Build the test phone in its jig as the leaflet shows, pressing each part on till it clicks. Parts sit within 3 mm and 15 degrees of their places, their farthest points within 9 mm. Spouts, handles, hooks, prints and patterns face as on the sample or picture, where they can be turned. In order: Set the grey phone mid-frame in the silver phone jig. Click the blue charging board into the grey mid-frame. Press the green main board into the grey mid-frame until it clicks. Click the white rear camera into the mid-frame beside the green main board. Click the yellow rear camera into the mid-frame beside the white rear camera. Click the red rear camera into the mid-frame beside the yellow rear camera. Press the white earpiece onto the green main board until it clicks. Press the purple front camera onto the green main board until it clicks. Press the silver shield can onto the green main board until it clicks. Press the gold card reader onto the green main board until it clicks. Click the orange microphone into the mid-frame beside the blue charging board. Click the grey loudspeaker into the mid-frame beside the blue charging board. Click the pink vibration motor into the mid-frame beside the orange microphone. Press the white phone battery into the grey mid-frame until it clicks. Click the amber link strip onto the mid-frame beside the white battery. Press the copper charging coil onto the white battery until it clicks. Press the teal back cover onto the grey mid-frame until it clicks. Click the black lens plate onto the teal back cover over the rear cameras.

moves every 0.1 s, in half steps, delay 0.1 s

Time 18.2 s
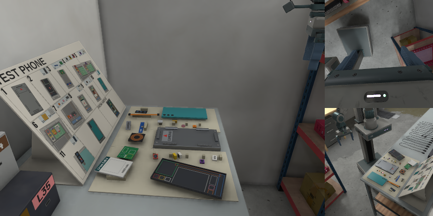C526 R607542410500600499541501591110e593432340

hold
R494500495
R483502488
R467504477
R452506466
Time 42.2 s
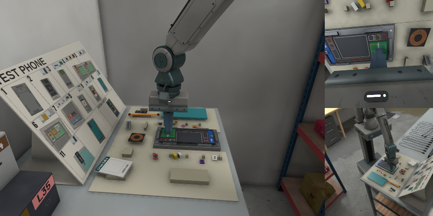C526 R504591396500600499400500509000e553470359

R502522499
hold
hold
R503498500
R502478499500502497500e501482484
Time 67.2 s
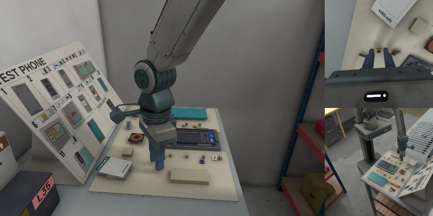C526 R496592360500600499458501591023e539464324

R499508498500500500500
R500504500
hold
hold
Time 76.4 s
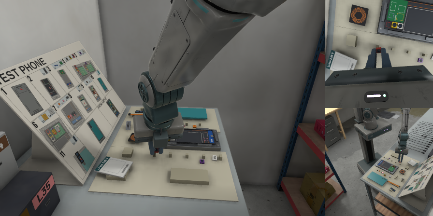C526 R495589371493593536598500520012e531476291

R506486515484462495500
R507490520484462492500
R507496522484462492500
R507500522486462491500
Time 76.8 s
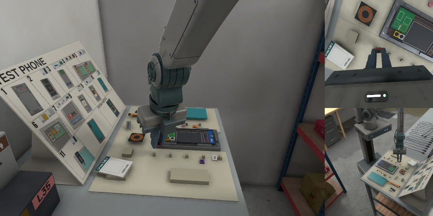C526 R496586374489597523589500545012e535467307

R508500524486462491500e507500555
R508500524487462490500
R510502523489462488500
R508500524489462488500
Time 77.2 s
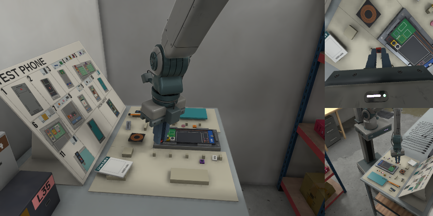C526 R498586379491599510574500567012e536466318

R508500524490462487500
R507500522489462486500
R507502520491462484500
R507502520492462486500
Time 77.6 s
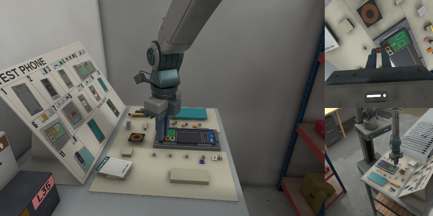C526 R499586383498600501554500584012e536469326

R506504518494462485500
R504506515495462484500
R504504512495462484500
R504504509496466485500
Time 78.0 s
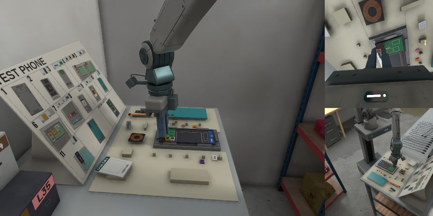C526 R500587387509600497530500595012e535474331

R503502508499470488500
R501502504500482493500e491514494
hold
hold
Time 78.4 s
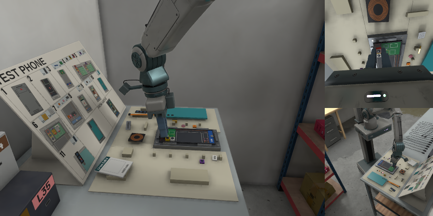C526 R501587388517598498510500599012e533477332

R502500499
hold
R499504498
R498508497497500500500
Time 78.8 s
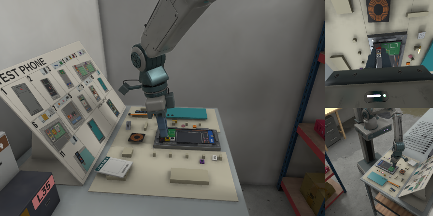C526 R501587388517598498510500599012e533478332

R496514495
R498514497
R499510498
R498504501
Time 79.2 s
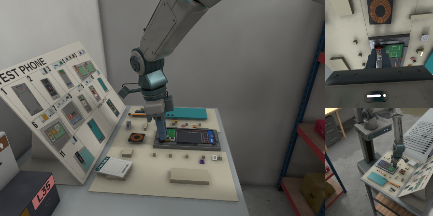C526 R501590388518598497510501599012e532479332

R500502500500500500510
R500500500500500500505
hold
hold
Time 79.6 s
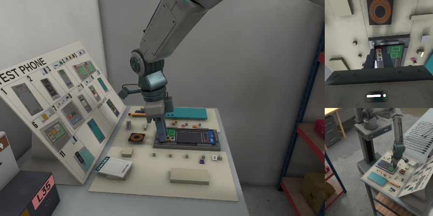C526 R501590388518598497510501599017e532480333

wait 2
R501494502
R500488500500500503500
R498490501500500510500
R496496501503500518500
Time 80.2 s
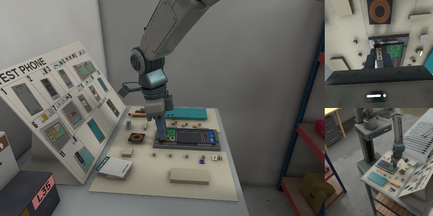C526 R500589388516599497510502599017e532479333

R494502502504500522500
R493500500504500525500
R496500501
R498500501
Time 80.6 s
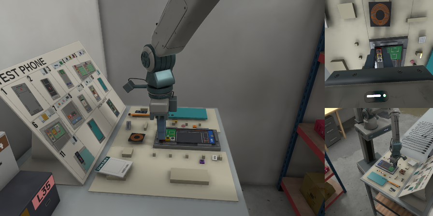C526 R499589388501600499510501600017e536473334

hold
R499500498500500500483
hold
hold
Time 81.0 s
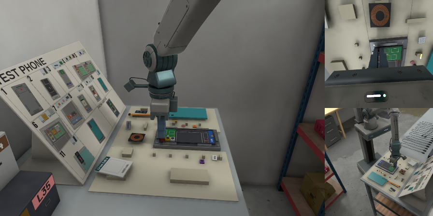C526 R499589388501600499510501599000e537472335

hold
R500502500
R500508500
R500514500
R500518500
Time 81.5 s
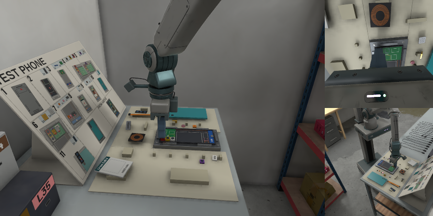C526 R499589388501600499510501599000e537472335

R500520500
R500522500
hold
hold
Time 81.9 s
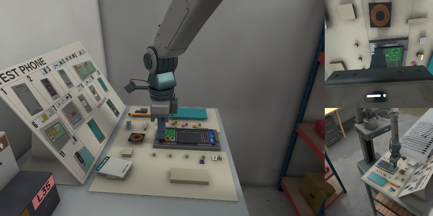C526 R499590388500600499510501599000e536473335

R500498500
R500480500
R500470500
R504468499
R520480490500502500500
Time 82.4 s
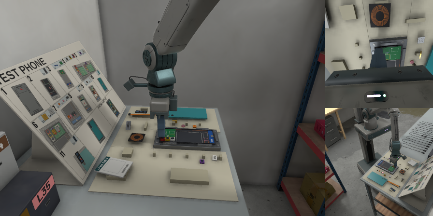C526 R499587388501600499510501600000e537471334

R538486481500506500534
R563488467500508500500e523454477
R580490460500510500500e529448475
R589498455500510500500e534448479
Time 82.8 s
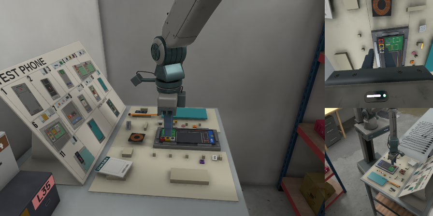C526 R506584384501600499513501599034e541464332

R591504454500512500500e535454486
R592512453499512498500e532462493
R586518455499510498500e528470501
R571522464500508500500e522482509
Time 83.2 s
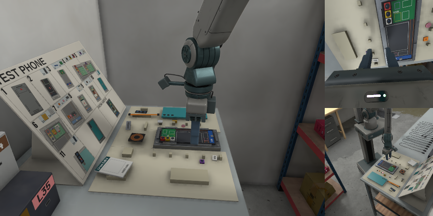C526 R524584375500600499521501598034e548455329

R549520475500506500500
R526512488
hold
hold
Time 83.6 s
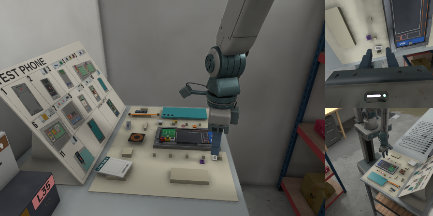C526 R535588370500600499525501597034e551452331

hold
R499520498500500500496
R500538497
R500540497
R500526500500498500500
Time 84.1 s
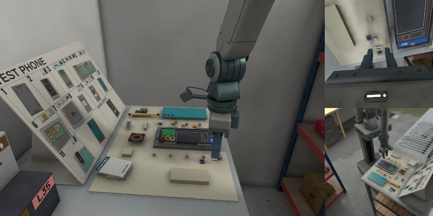C526 R535591369500600499525501597030e550454333

R500512500
hold
hold
hold
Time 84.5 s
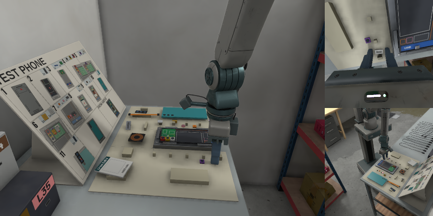C526 R535595369500600499524501597030e549456335

R500500500500500500480
hold
hold
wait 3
R500482500
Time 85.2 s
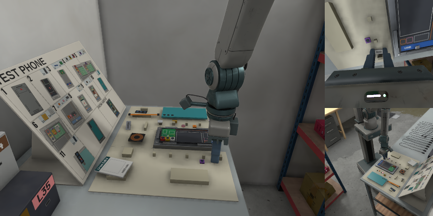C526 R535595369500600499524501597019e549456335

R497466502
R484454515500498500500
R464458532500496500500
R440472553500492500500
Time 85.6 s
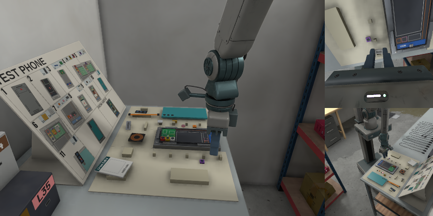C526 R533588371500600499523501597019e550453332

R425488567500490500500
R417496573500490500500e463550518
R416498574500490500500e464554522
R417500573501488502500e466558528
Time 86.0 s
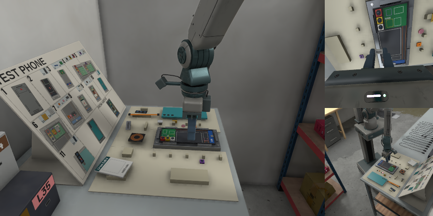C526 R518586384501600499517501599019e545459333

R420504570501490502500
R434510558501492502500
R453512541501494502500
R477510520
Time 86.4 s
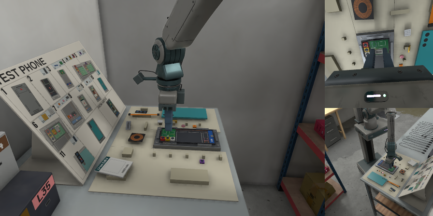C526 R503587397501600499511501599019e539471339

hold
R500500500500500500500
hold
hold
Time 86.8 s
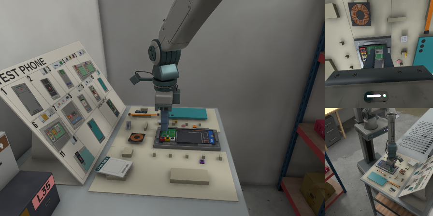C526 R501588398500600499510500600019e538474341

R502508499
R502516499
R501522502
R500520503
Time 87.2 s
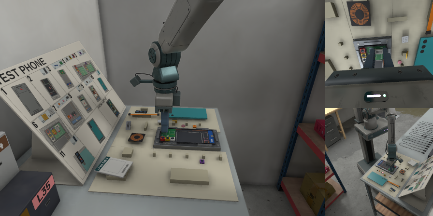C526 R502590398500600499510501600019e538475341

R501518502
R500516500
R500516500
hold
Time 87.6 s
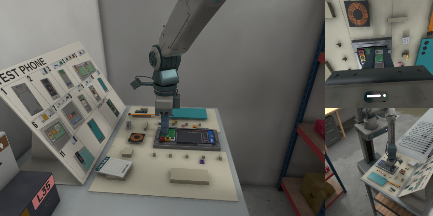C526 R501591399500600500510500600019e537476342

R502508499
R502500499497500500510
R502498499497500500505
R501498502500500500500
hold
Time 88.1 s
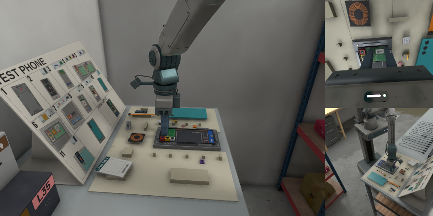C526 R502591398500600499510501600027e538476342

hold
hold
R500500500
hold
hold
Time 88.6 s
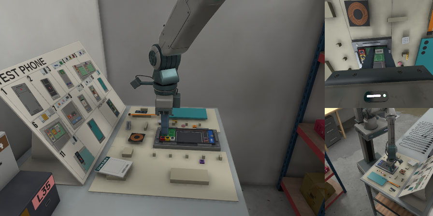C526 R502591399500600499510501600024e538476342

R500488500
R502478499500502500500
R504478495500514500500
R506486491500530500503
R509490486500540500500
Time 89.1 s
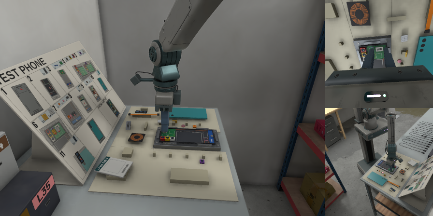C526 R502588398500600499513501599024e538474341

R515488481500542500500
R519490475500542500500e496484468
R521494471500542500500
R523498467500542500500
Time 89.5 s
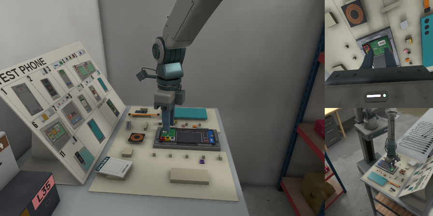C526 R505586395500600499540501592027e538471336

R528496464500542500500
R529492463500542500500
R529494458500540500500
R530496457499540498500
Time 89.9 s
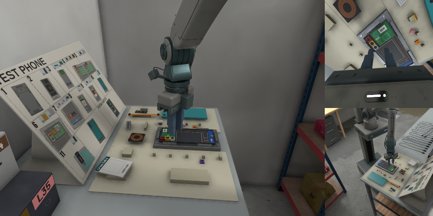C526 R510585388500600500565500576027e538466329

R533500457499542498500
R533502457500542500500
R531504459500542500500e502488463
R530504460500542500500
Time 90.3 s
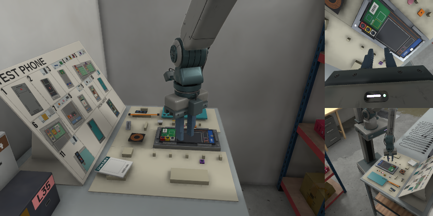C526 R516585379500600500584500554027e540462323

R527506462499542498500
R523506465500542500500
R523504467500542500500
R521506471500542500500
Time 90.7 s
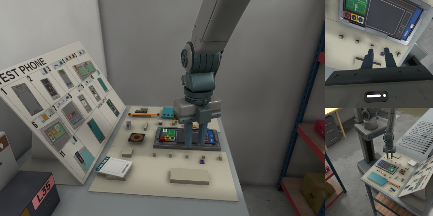C526 R522586372500600500596500528027e540461317

R517508477499540498500
R512512483499536498500
R509510488498532501500
R505504494500520500500
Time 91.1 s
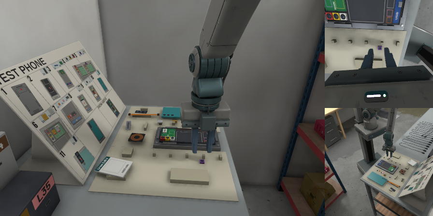C526 R525587367501600499600499500027e540460313

R503500498500508500500
hold
hold
hold
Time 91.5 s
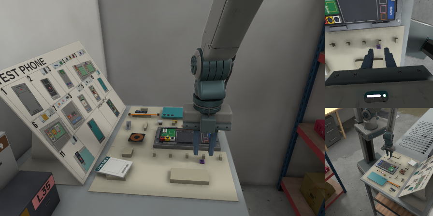C526 R526588366500600499600499491027e539461312

R498520501500498500495e489514506
R498538501500496500500e482526513
R500540500e484526515
R500526500e490516510
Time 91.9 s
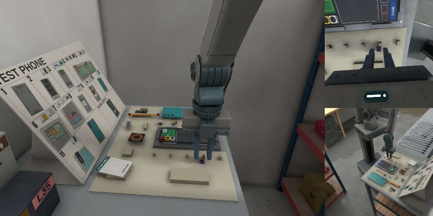C526 R526593366501600499600499493022e538463313

hold
R500504500
hold
R500500500500500500478
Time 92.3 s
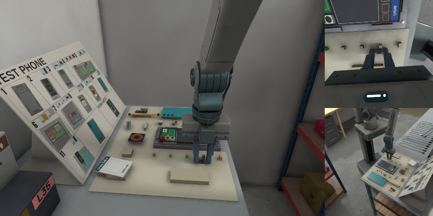C526 R526595366501600499600499493022e536465314

hold
hold
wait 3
R500484500
R498468501
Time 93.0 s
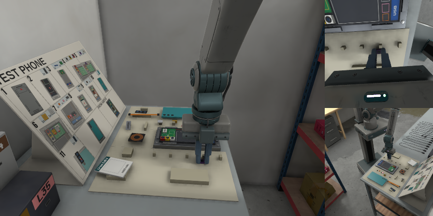C526 R526595366501600499600499493011e536465314

R488454514
R473456531
R455470549500502500500
R446488561
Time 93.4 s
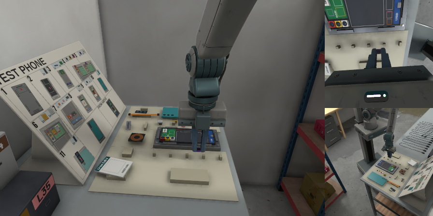C526 R522586370500600499600499493011e538462313

R439498569
R438498570e474548535
R438500570e475552537
R441502568500502500500e479552541
